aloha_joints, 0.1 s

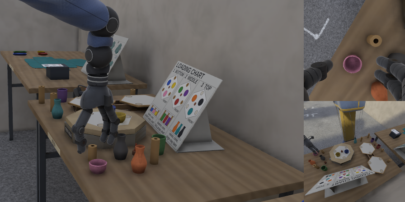R joints 93 89 -115 109 -69 -7 80, 492 -676 92, -1 1 -100, 87 49 -1, 87, tips 0 -56 176, 15 54 178, -15 54 178. Torso joints 761. Base. Camera 152 -1707 507, 44 86 -25, 90 -44 7
[1.622, 1.547, -2.013, 1.907, -1.207, -0.123, 1.396, 0.57, 0.000, -0.056, 0.176, 0.015, 0.054, 0.178, -0.015, 0.054, 0.178, 0.761, 0.000, 0.000, 0.000]

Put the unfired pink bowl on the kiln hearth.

[1.589, 1.541, -2.027, 1.895, -1.159, -0.141, 1.385, 0.57, 0.000, -0.056, 0.176, 0.015, 0.054, 0.178, -0.015, 0.054, 0.178, 0.761, 0.000, 0.000, 0.000]
